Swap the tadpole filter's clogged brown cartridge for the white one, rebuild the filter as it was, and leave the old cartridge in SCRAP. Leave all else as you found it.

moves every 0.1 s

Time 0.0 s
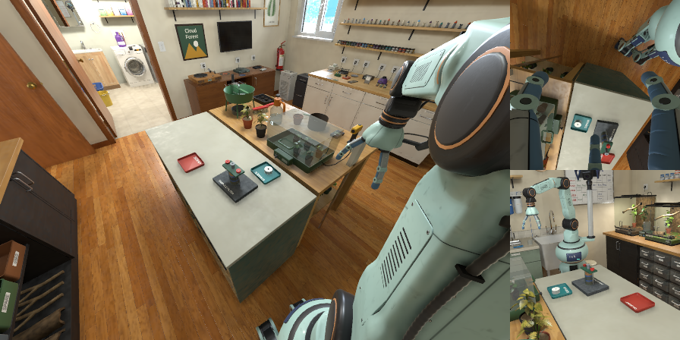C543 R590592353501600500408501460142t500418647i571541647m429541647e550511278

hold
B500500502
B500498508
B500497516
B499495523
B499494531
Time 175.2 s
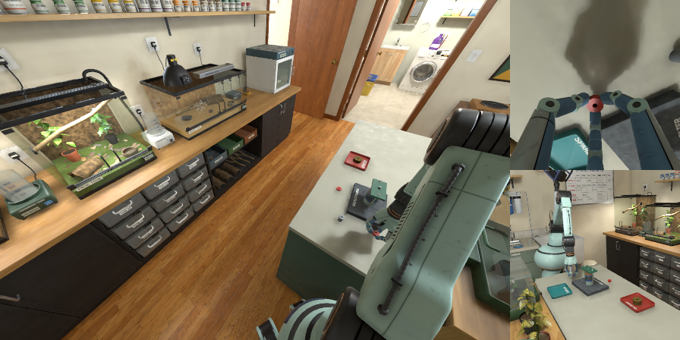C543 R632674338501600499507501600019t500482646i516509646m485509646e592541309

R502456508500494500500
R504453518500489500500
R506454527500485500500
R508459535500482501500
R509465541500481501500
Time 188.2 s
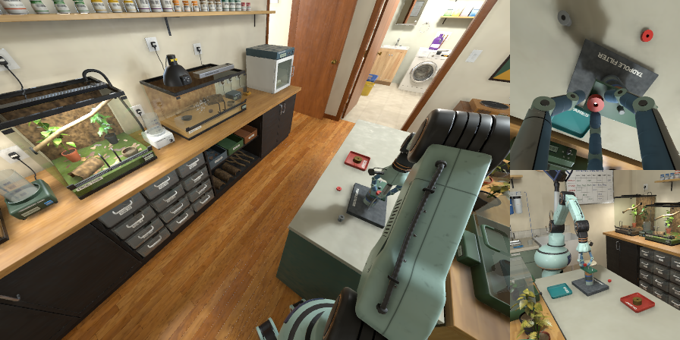C543 R640648370501600499554500584034t500475647i522512646m479513646e588543314

R500500500500445500500
R500500500500445500500
R500500500500444500500
R500500500500444500500
R500500500500445500500
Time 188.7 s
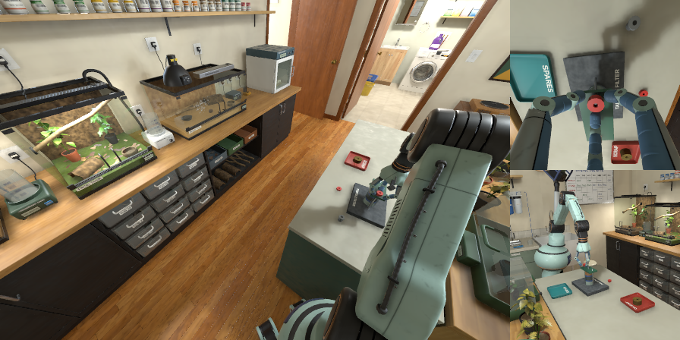C543 R640648370501600500454501589034t500475647i522512646m479513646e588542314

R500500500500445500500
R500500500500444500500
R500500500500444500500
R500500500500445501500
R500500500500445501500
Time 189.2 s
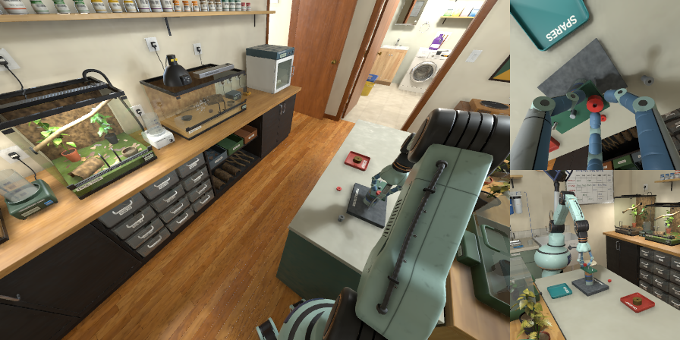C543 R640647370500600500400500505034t500475647i522512646m479513646e588542314

R500501500501444500500
R500500500501448500500t500505500i496498500m504497500
R500500500500466500500
R500500500500485500500t500505500i496498500
Rt500505500i496498500m504497500
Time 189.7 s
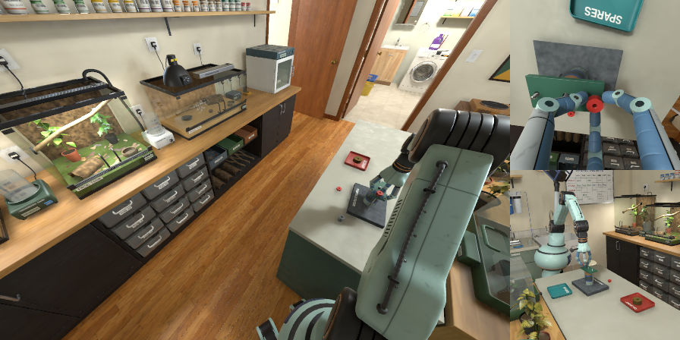C543 R640648370500600501417500445025t500480647i518510646m482511646e588542314

Rt500505500i496498500m504498500
R500500500500500500500t500501500i496498500m500499500
Rt500504498i497499498m504498498
R500500500500504500500t500510495i490494494m512493494
R500500500500523500500t500513494i486492492m516491492
R500500500500544500500m515491492
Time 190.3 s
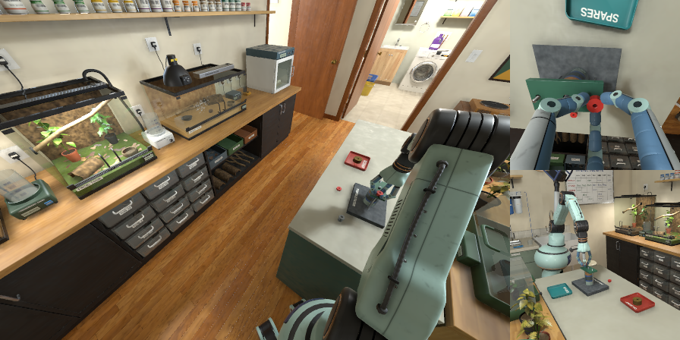C543 R640648370500600501409500457020t500483646i516508646m484510646e588542314

R500500499500554500500
R500500499499555500500t500513494i484492492m515489491
R500500500499556500500t500515493i482491490m517488489
R500500500500556500500t500516492i481490489m519487488
R500500500500556500500
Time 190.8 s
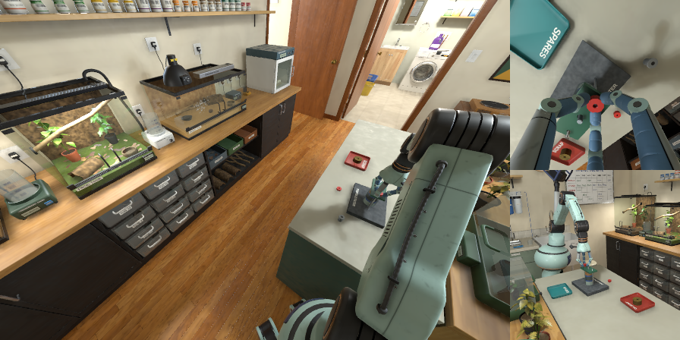C543 R640648370501600501417500556019t500483646i516508646m485510646e588542314

R500500500499555500500i480490489
R501500500499555500500
R501500500500555500500
R501500500500555500500
R501500500500556500500
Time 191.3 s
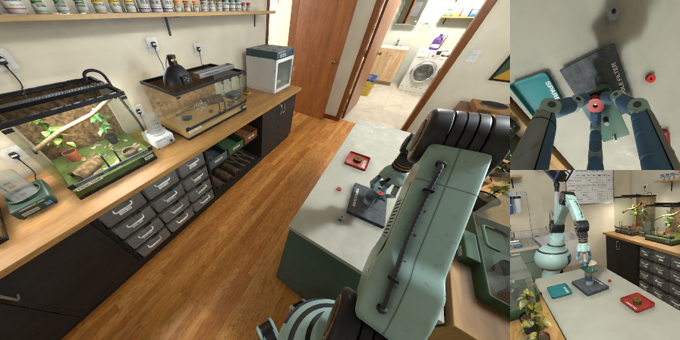C543 R640648370501600500506500600019t500483646i516508646m485510646e588543314

R501500500499556500500
R501500500499555500500
R501500500500555500500m517486489
R501500500500556500500
R501500499500555500500
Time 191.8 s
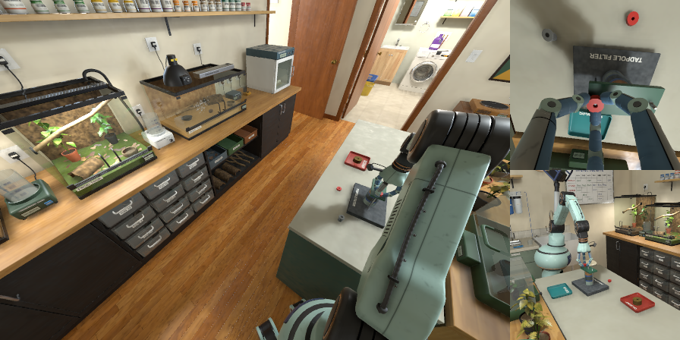C543 R640648370499600499590501544019t500483646i516508646m485509646e589543314

R501500499499555499500
R501500499499556500500
R501500499500555500500
R501500499500556500500
R501500499500555500500
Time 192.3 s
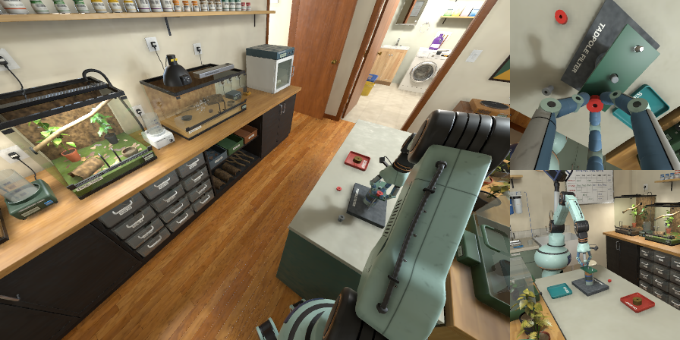C543 R640648370499600500583501444019t500482646i516508646m485509646e589543314

R501500499499555500500
R500500499499556500500
R500500499500555500500
R500500499500555500500
R500500499499556500500
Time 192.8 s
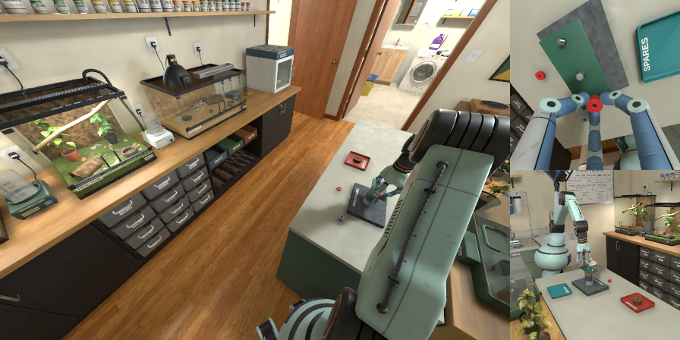C543 R640648370499600501493501400019t500482647i515508646m484508646e589543314

R500500500499552500500t500513494i485494492m514491492
R500500500499534500500t500504498i495498498m505497498
R500500500500511500500t500499500i501500500m499500500
R500500500500481500500t500497500i503501500m498501500
R500500500500457500500t500495500i504502500m496502500
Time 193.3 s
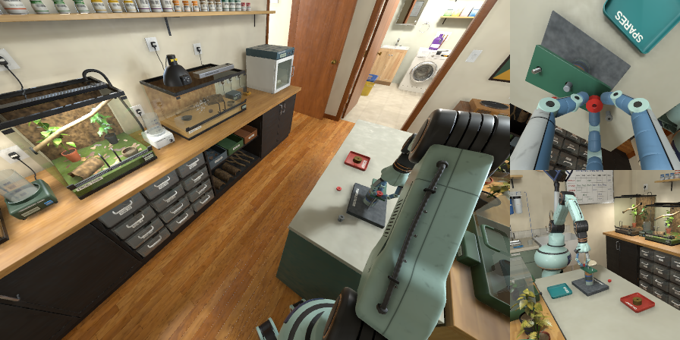C543 R640648370499600501456500410024t500480647i516509646m481509647e589543314

R500500500500446500500t500494500i506503500m496504500
R500500500501444500500
R500500500501444500500t500498500m499502500
R500500500500445500500
R500500500500445500500
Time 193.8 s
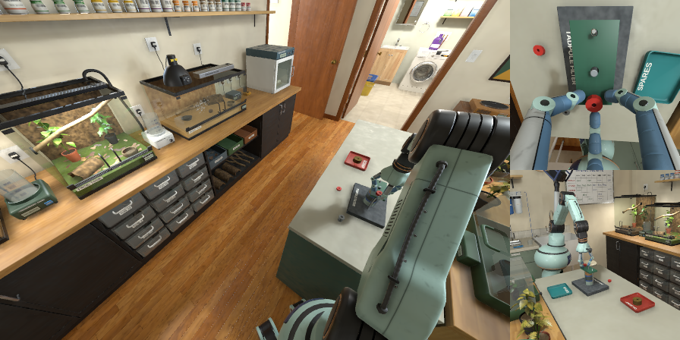C543 R640648370499600500555500416035t500475647i522512646m478513647e589543314

R500500500500445500500
R500499500501444500500
R500500500501444501500
R500500500500445500500
R500500500500445500500
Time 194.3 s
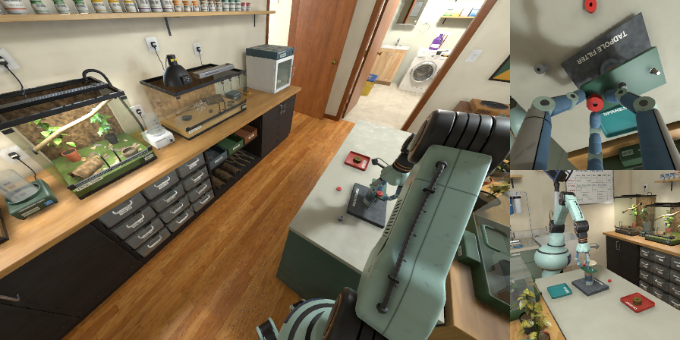C543 R640648370500600499600500506035t500475647i522512646m478513647e588543314

R500500500500445500500
R500500500500444500500
R500500500500444500500
R500500500500445500500
R500500500500445500500
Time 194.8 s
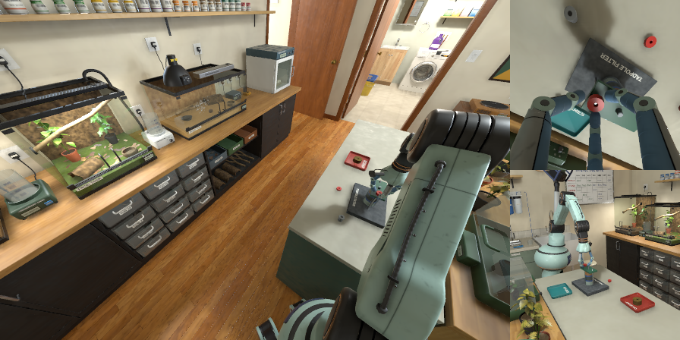C543 R640648370501600499545501589035t500475647i522512646m478513647e588543314

R500500500500445500500
R500500500500445501500
R500500500500444501500
R500500500501445500500
R500500500501445500500
